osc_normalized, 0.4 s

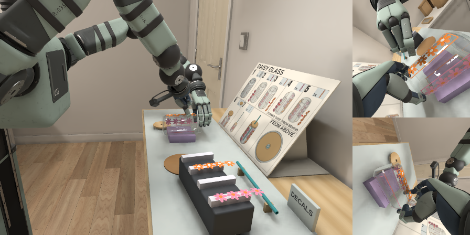R 507 55 109, 47 7 -88, 1 100 8, 20, tips 14 17 91, 14 62 92, 5 36 62, -8 34 55. L 556 88 67, 1 -17 -99, -11 98 -17, 58, tips 11 -4 105, 19 -77 105, 4 -72 105, -10 -72 103. Base. Camera 342 -687 356, 16 93 -32, 99 -16 3

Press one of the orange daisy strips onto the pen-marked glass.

[0.022, -0.519, 0.005, -0.028, 0.163, 0.050, 0.45, 0.001, -0.002, -0.007, 0.000, 0.000, 0.000, 0.000, 0.000, 0.008, 0.000, 0.000, 0.000, 0.000, 0.002, 0.016, -0.411, -0.045, 0.073, -0.09, 0.000, 0.000, 0.000, 0.000, 0.000, 0.000, 0.000, 0.000, 0.000, 0.000, 0.000, 0.000, 0.000, 0.000, 0.000]
